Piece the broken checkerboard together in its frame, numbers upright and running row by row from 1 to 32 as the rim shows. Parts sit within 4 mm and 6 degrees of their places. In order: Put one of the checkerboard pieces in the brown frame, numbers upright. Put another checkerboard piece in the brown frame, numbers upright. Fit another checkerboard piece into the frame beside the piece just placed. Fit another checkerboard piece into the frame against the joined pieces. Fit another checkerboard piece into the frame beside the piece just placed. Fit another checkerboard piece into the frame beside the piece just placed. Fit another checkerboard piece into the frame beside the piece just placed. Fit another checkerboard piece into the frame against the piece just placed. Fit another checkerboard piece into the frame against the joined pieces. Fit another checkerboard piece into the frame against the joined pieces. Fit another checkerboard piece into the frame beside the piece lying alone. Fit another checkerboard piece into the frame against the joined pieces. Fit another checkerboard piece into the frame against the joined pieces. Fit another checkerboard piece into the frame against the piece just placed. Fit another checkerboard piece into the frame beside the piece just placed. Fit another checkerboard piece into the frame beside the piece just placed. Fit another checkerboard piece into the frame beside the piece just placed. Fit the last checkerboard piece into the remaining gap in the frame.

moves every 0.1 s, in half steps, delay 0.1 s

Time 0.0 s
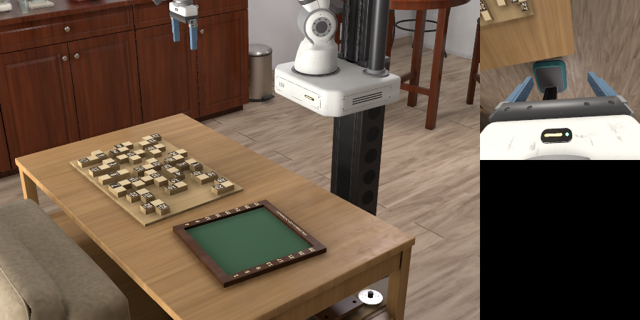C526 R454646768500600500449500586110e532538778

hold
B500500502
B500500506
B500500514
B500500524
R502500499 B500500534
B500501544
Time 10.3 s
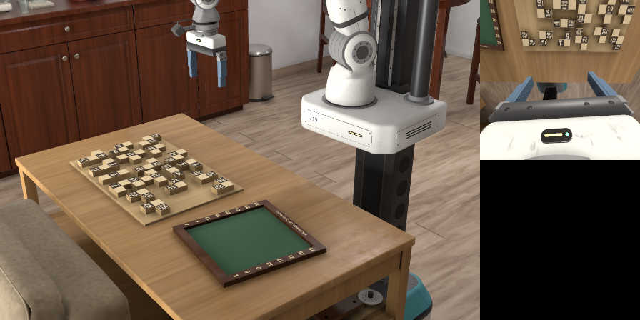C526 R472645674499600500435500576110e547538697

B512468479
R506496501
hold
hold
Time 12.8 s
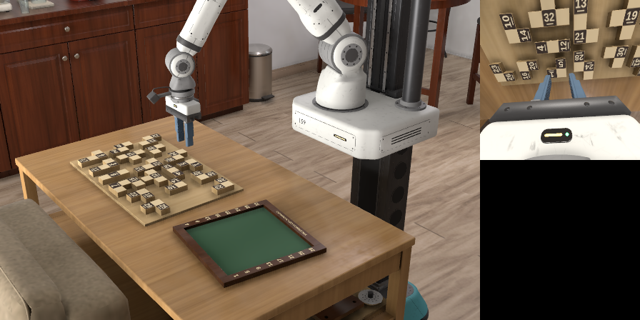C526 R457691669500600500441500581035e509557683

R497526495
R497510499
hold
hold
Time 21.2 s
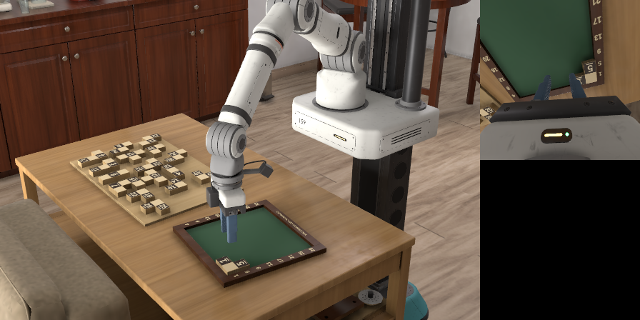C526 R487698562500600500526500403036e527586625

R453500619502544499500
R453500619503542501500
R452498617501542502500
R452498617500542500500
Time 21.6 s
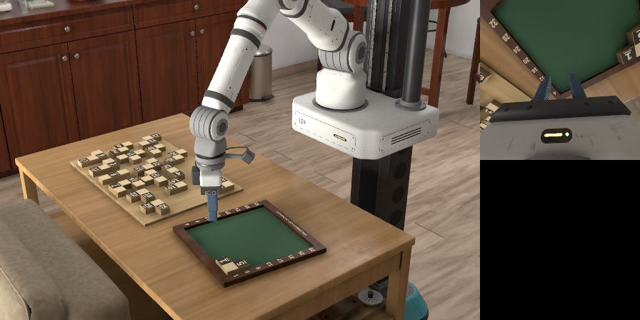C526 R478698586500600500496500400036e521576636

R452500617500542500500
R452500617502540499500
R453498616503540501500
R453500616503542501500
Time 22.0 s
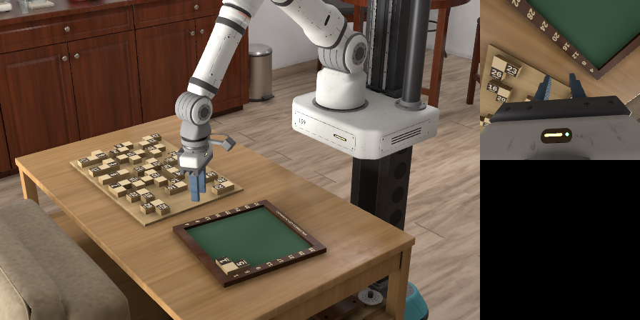C526 R468698609500600500468500405036e515570648

R452500617501542502500
R452500617500542500500
R452502617500542500500
R452506617500542500500
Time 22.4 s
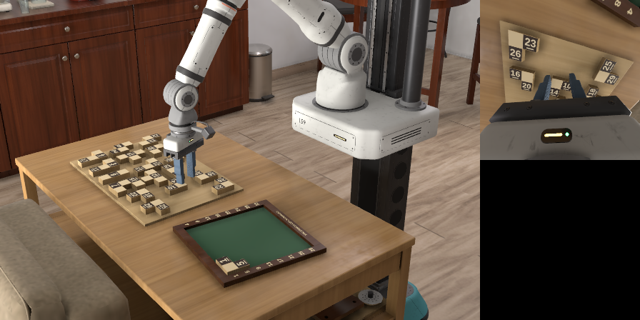C526 R459698633500600500441500419036e508566661

R455512610500540500500
R460514597502534499500
R471512573503526501500
R482508545503516501500
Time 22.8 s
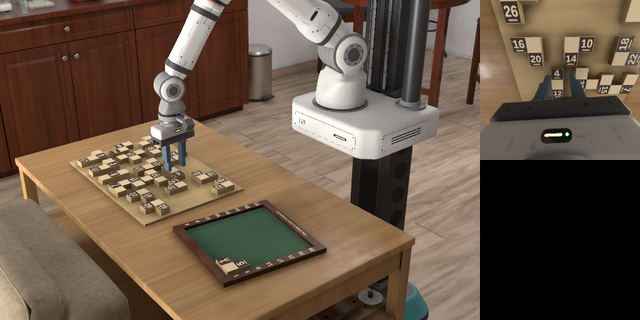C526 R451701654501600499422500437036e502567673

R491506523501508502500
hold
R499502503
hold
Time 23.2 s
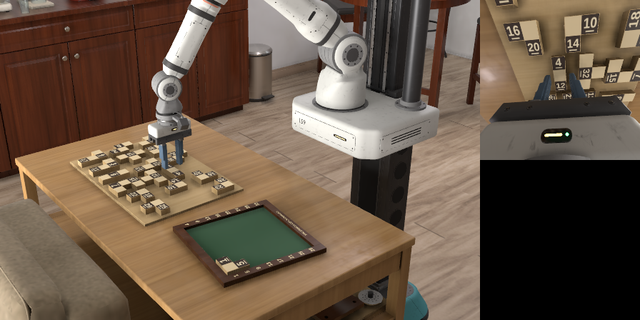C526 R449702659500600500419500441036e500568676

hold
R500508500
R500516500
R501522502
R501520502
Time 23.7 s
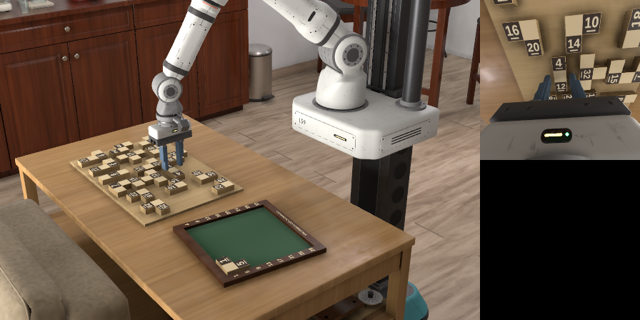C526 R449704659500600500419500441036e499569676

R500514500
R500506500500502500481
R500502500
hold
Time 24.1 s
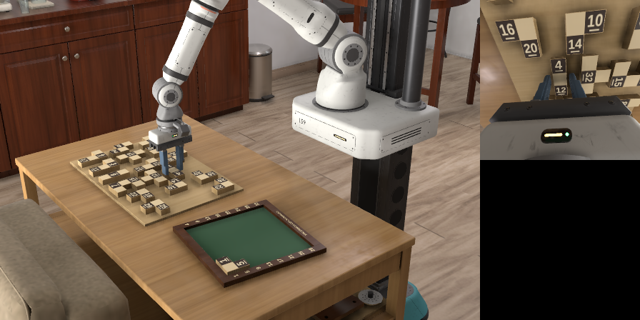C526 R449707659500600500419500441036e498571675

hold
hold
hold
hold
R500494500
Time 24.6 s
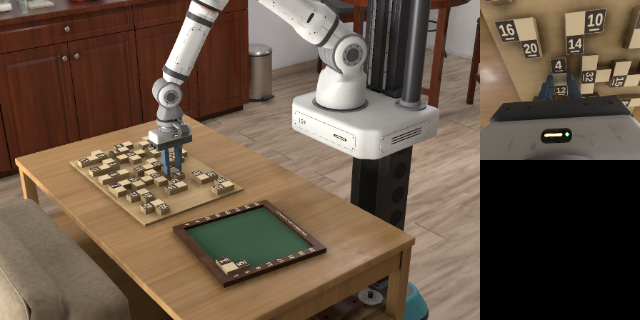C526 R449707659500600500419500442026e498571675

R500486500
R502474499
R502466499
R503464491500504500500
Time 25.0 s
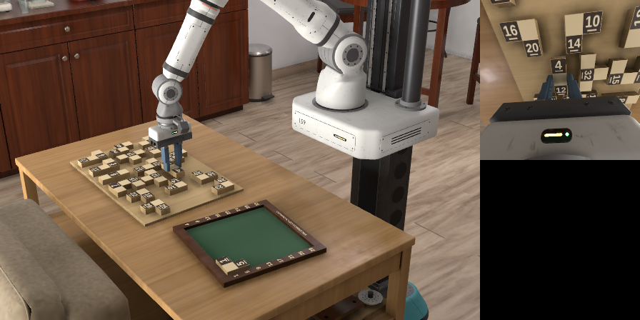C526 R449703659500600500419500442026e499569676

R506470480500514500500
R516476451500532500500
R525482424499550498500
R535490399500566500500
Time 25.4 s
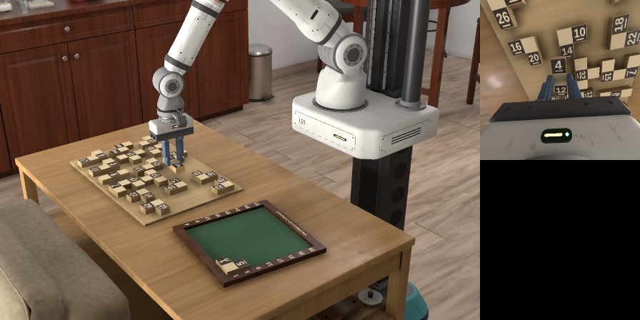C526 R451698652500600500411500455026e503565674

R539496384500578500500
R541498376500584500500
R541498376499584498500
R541502376499584498500
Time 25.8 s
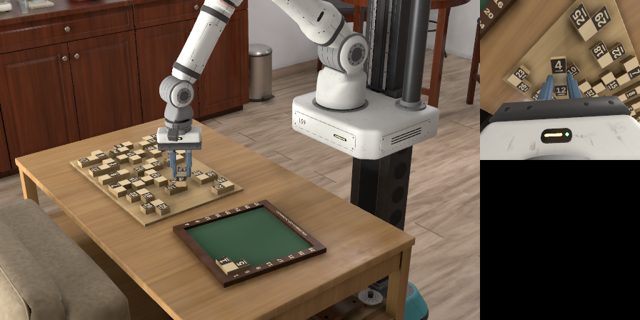C526 R458697629500600500400499507026e508566662

R541504376499584498500
R541508376500584500500
R540512379500584500500
R538516390500576500500
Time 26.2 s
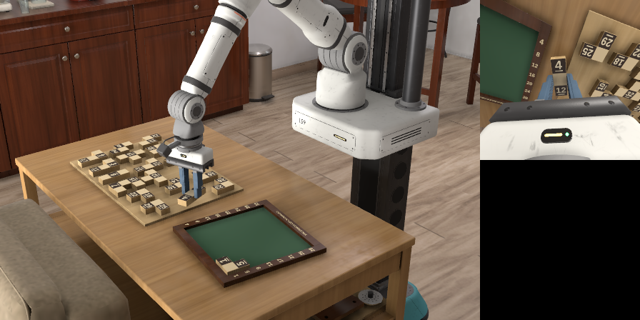C526 R466698604500600501420500560026e513571649

R532516406498564501500
R521514436498544501500
R513510465497526499500
R506506487
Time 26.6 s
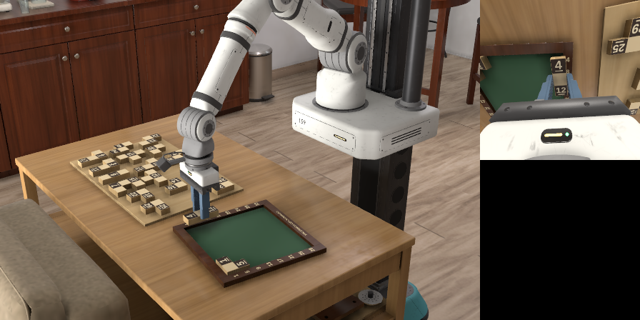C526 R472701587500600500450499586026e517578638

R502502496500504500500
hold
hold
hold
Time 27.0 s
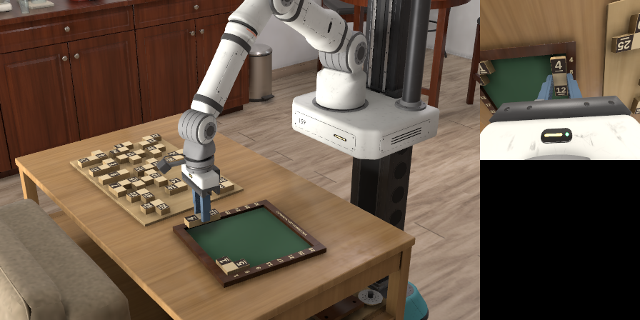C526 R472702586500600500452500588026e517579637

hold
R500504500
R500510500
R501514502
R501514502
R498512501
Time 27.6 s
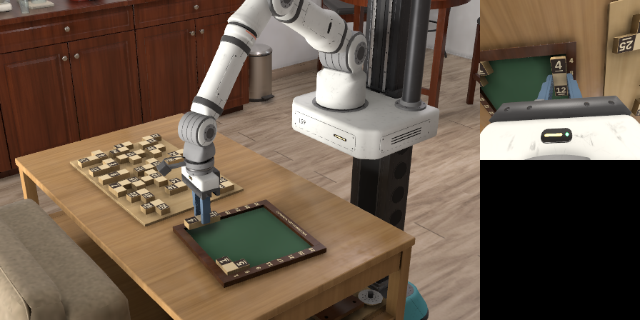C526 R472703586500600500452500588026e516580636

R497512502
R497510502
R499510503
R500508500
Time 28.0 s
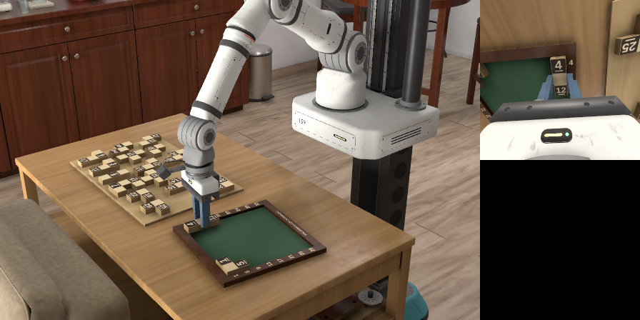C526 R472706586500600500452500588026e515582636

R500506500
hold
R500500500500500500510
R500500500500500500507
hold
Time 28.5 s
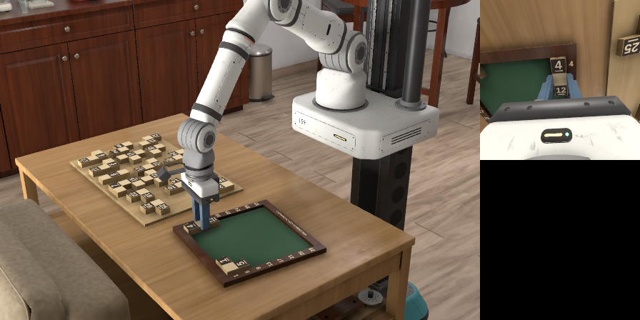C526 R472707586500600500452500588026e515583635

hold
hold
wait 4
R501496502
R501490502
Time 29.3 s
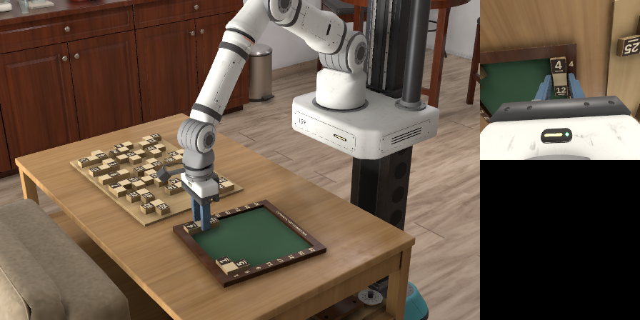C526 R472707586500600500452500588033e515583635

R500480500
R498474501
R494470506500494500500
R485470517500488500540
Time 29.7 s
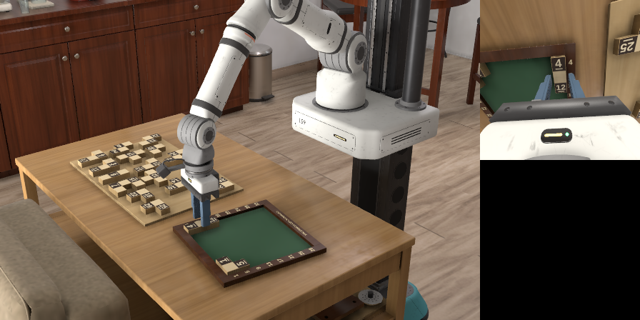C526 R472704586500600500452500588033e516580636

R465474537500472500540
R443482559499458498540
R423490581499442498540
R412494593500434500540
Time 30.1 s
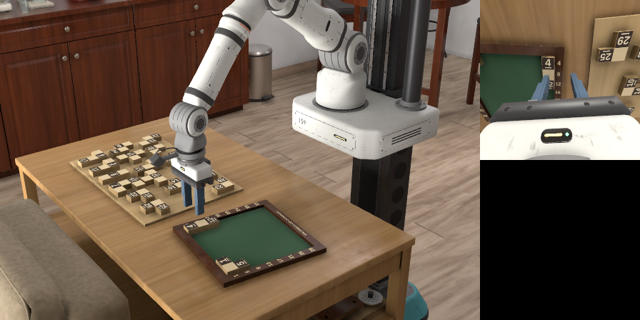C526 R465699593500600500438500578046e513577642

R407498599501430502537
R405500597500428500500
R405500597500428500500
R407500599498428501500
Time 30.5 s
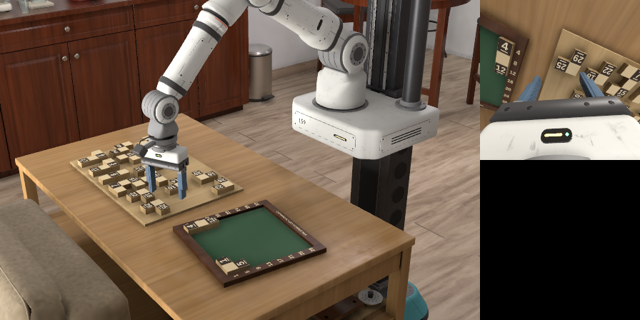C526 R447698612501600500409501541082e504578652

R407500599499428503500
R408502597501428502500
R407506596501428502500
R409510595500430500500
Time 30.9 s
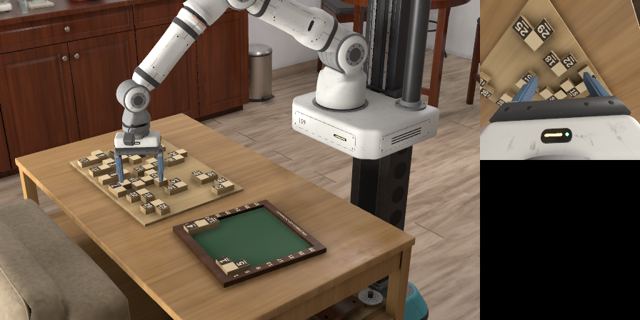C526 R429698632500600500400500492092e494582663

R416512588500436500500
R429512574500446500500
R452510550499462503500
R474508529499478503500
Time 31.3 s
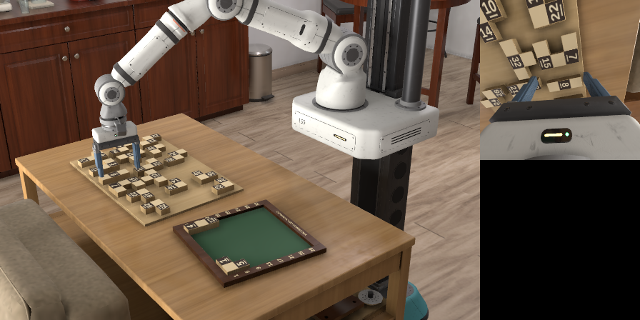C526 R412701650501600500413501450092e485591673

R490504511
hold
hold
hold
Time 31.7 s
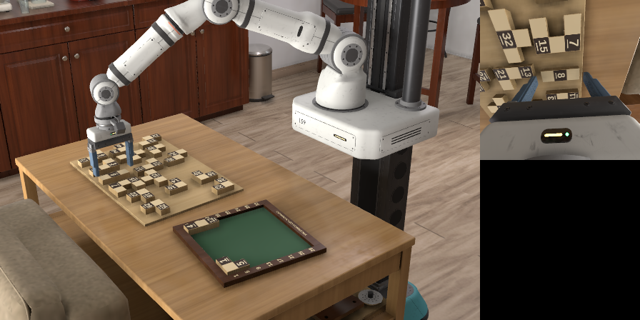C526 R408702654500600500419500442092e483593675

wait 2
R500508500
R500518500
R500522500
R500518500
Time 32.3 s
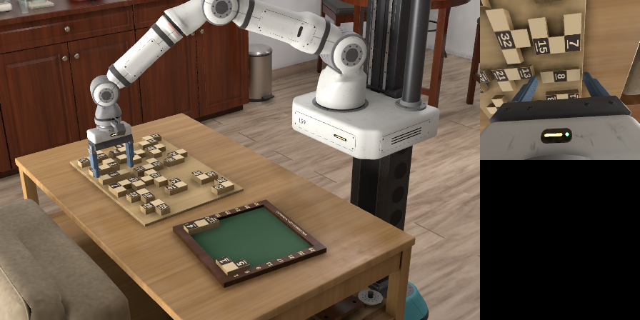C526 R408703654500600500419500442092e483594675

R500512500
R500508500500500500481
R500504500
hold
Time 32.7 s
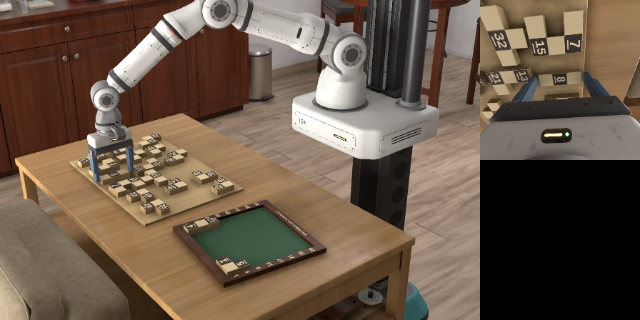C526 R408706653500600500419500442092e482596675

hold
hold
hold
R500498500
R500492500
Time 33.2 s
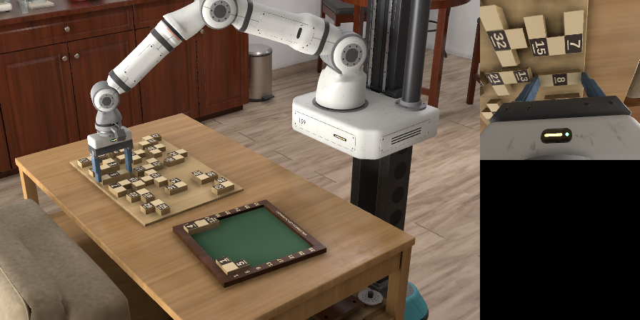C526 R408707653500600500419500442082e482596675

R500484500
R500474500
R502468499
R506466494
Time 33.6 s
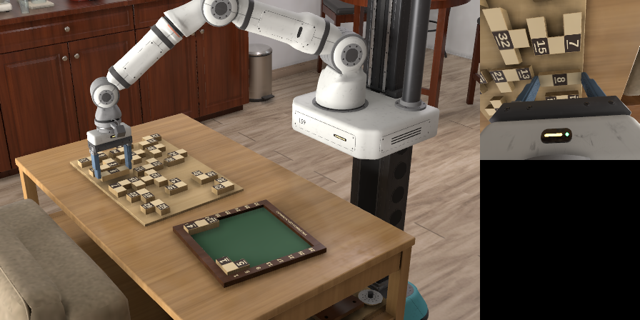C526 R408703653500600500419500442082e483594675

R515468486
R535476466
R554482444500502500500
R572490423502504499500
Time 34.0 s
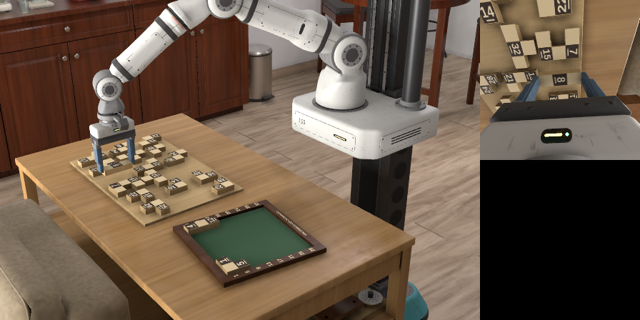C526 R413698649500600500419500442082e486589674

R581494412502506499500
R586498409
R588498407499504498500
R588498407499504498500
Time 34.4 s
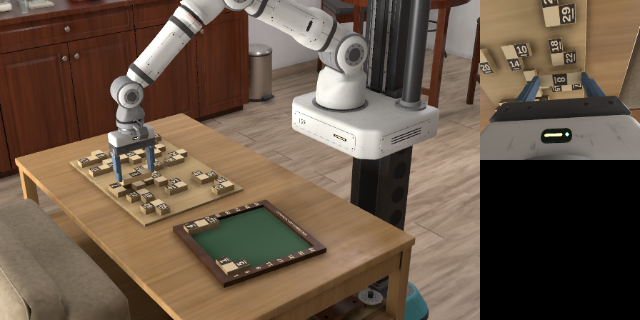C526 R429697631500600501417500444082e494582664

R588500407499506498500
R585500407500506500500
R586500409
R588500407500504500500
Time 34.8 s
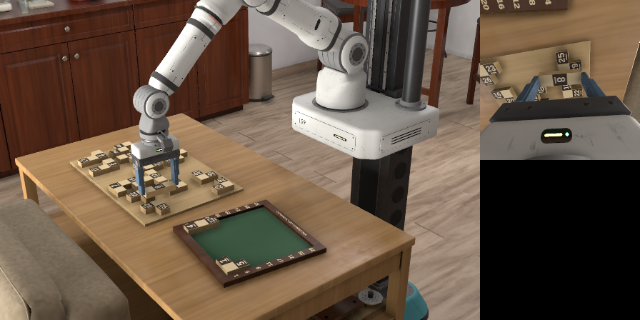C526 R446697612500600501415500448082e503578654

R588502407
R586506409499504498500
R584514410499506498500
R577518417
